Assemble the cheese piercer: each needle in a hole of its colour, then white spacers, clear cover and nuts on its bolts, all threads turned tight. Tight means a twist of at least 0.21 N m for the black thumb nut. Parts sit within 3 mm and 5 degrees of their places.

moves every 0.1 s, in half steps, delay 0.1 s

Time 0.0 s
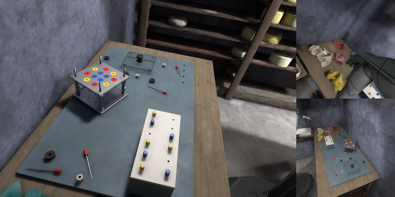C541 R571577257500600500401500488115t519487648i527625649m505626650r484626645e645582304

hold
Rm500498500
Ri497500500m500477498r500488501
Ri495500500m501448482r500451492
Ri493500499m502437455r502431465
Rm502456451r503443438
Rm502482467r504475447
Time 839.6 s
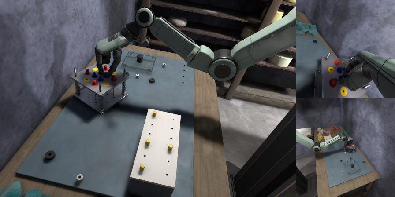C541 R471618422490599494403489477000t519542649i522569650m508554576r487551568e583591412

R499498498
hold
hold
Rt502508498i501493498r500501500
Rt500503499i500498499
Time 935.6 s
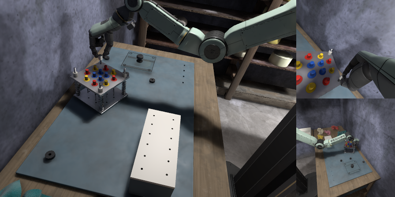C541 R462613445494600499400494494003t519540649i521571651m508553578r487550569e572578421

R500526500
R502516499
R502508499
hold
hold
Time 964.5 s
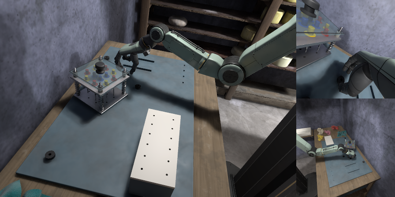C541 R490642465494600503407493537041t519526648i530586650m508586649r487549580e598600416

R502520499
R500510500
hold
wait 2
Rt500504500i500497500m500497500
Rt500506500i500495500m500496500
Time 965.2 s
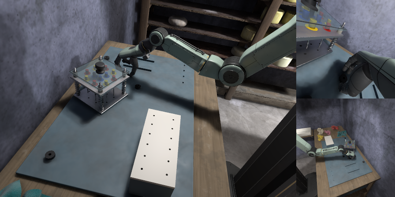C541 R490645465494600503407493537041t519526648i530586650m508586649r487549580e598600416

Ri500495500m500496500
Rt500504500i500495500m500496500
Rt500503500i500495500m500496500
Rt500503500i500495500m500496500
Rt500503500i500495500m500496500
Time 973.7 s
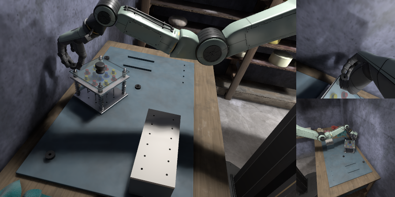C541 R442608416493600503407492537021t519535648i531574650m508575649r487551568e559569399

R501494502
R500490500
R500484500
hold
hold
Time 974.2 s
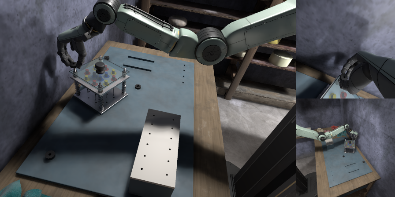C541 R442606416494600503407493537021t519534648i531574650m508575649r487551568e559568400

hold
hold
R497502502
R496504505
R496504505
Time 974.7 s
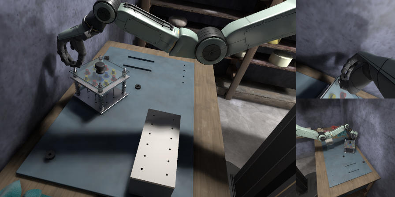C541 R441606416494600503407493537021t519534648i531574650m508575649r487551568e559568400

R500504503
R500504500
R500506500
R500506500
R500508500
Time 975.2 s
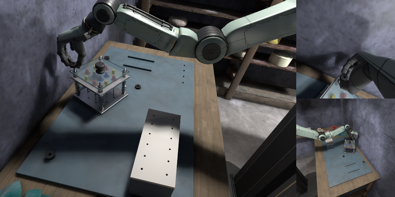C541 R441607417493600503407493537021t519534648i531574650m508575649r487551568e559568400

R500508500
R502508499
R502510499
hold
hold
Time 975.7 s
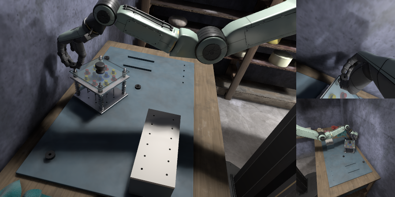C541 R441608417493600503407492537020t519535648i531574650m508575649r487551568e559568400

R500502500
R500496500
R500490500
R500484500
hold
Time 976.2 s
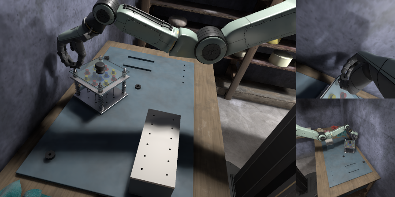C541 R441607417494600503407493537021t519535648i531574650m508575649r487551568e559568400

Rt502511498m501496498
hold
hold
R502502499
R506506498
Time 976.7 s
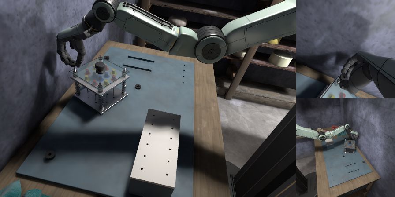C541 R441606417494600503407493537021t519535649i531574650m509576649r487551568e558567400

R506508498
R503508500
R500508500
R500508500
R500508500
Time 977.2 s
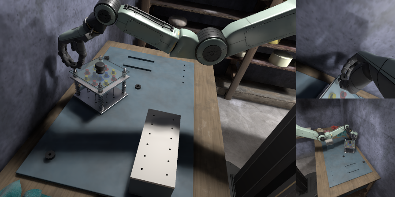C541 R442607417493600503407493537021t519535649i531574650m509576649r487551568e559569400

R500506500
R500504500
hold
hold
hold
R501506502t503511498i498494499
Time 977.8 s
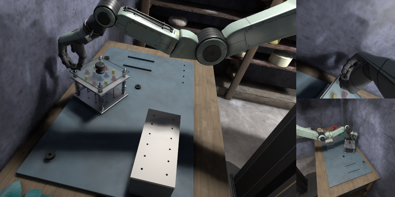C541 R442609417493600503407493537021t519535649i531574650m509576649r487551568e559569400

R501514502
R500512500
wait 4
Rt501506499i500497499m500498500
Rt501500500i500499500m500499500
Rt500499500i500501500m500501500
hold
Rt500499500i500501500m500501500
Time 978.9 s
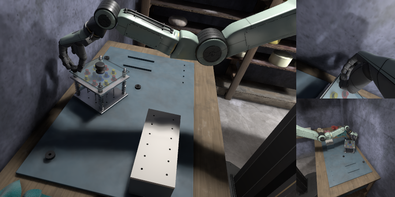C541 R442611417493600503407493537024t520533649i531575651m509577650r487551568e560569400

Ri500502500m500502500
Rt500495500i500505500m500505500r500500501
Rt500493500i500509500m500508500r500498506
Rt499496499m500506500r500499506
Ri500504499r500499507
Rr500499506
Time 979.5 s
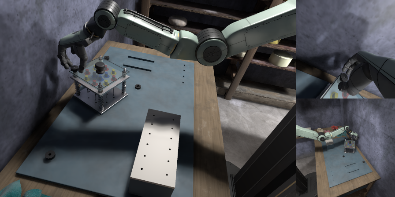C541 R442611417493600503407493537038t520527649i531584651m509584650r487550573e560569400

Rr500499505
Rm499500500r500499503
hold
hold
hold
R500490500
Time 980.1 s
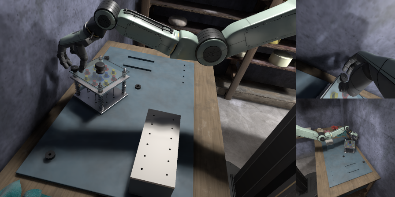C541 R442611417493600503407493537038t519527648i531585650m508585650r487548579e560569400

R502474499
R507462502500498500500
R518456507500496500500
R538460514500492500500
R558468521499488498500
